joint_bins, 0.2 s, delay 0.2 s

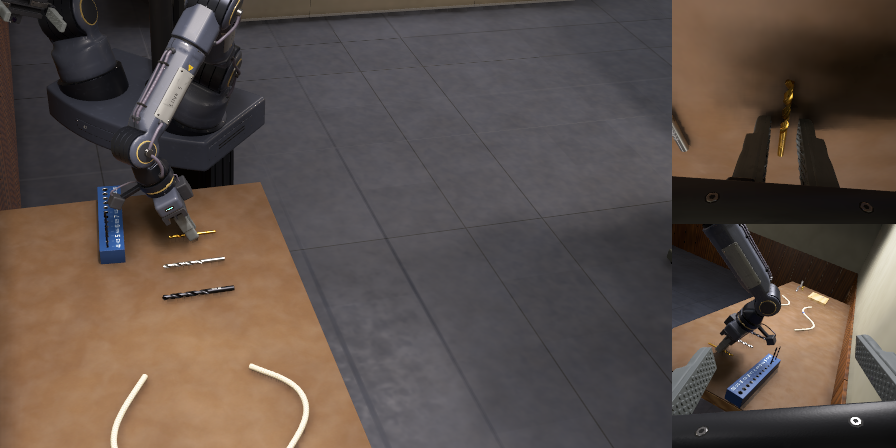R joints -14 -17 -11 141 86 50 30, 320 -50 310, 44 89 -7, 83 -38 40, 110. L joints 14 35 1 97 -45 68 150, 408 385 16, -31 30 -90, -71 -71 0, 20. Torso joints 487. Camera 1645 1286 1158, -73 -34 -59, -47 88 7

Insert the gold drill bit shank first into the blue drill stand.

128 128 128 128 128 128 128 255 128 128 128 128 128 128 128 0 128
